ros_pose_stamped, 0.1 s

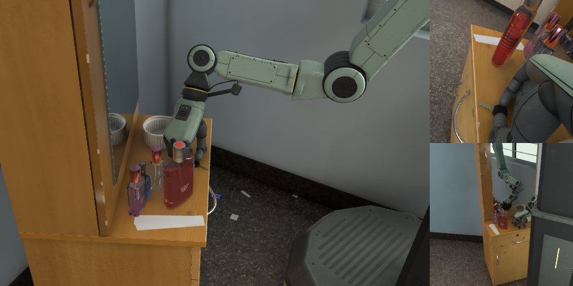R 412 413 131, -17 -5 -98, -26 97 -1, 6, tips 22 37 129, 24 71 131, 8 53 81, -13 50 72. Camera -312 1089 967, 55 -57 -61, -69 -72 5
pose: {position: {x: 0.4122, y: 0.4129, z: 0.1311}, orientation: {x: 0.129, y: -0.988, z: 0.015, w: 0.089}}
gripper: {position: 0.0062}
thumb: {thumb_x: 0.0217, thumb_y: 0.0368, thumb_z: 0.1293}
index: {index_x: 0.0240, index_y: 0.0710, index_z: 0.1313}
middle: {middle_x: 0.0080, middle_y: 0.0532, middle_z: 0.0807}
ring: {ring_x: -0.0132, ring_y: 0.0499, ring_z: 0.0719}

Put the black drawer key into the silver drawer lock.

pose: {position: {x: 0.4119, y: 0.4134, z: 0.1296}, orientation: {x: 0.111, y: -0.990, z: 0.011, w: 0.088}}
gripper: {position: 0.0000}
thumb: {thumb_x: 0.0235, thumb_y: 0.0472, thumb_z: 0.1248}
index: {index_x: 0.0260, index_y: 0.0615, index_z: 0.1265}
middle: {middle_x: 0.0079, middle_y: 0.0533, middle_z: 0.0806}
ring: {ring_x: -0.0132, ring_y: 0.0499, ring_z: 0.0717}
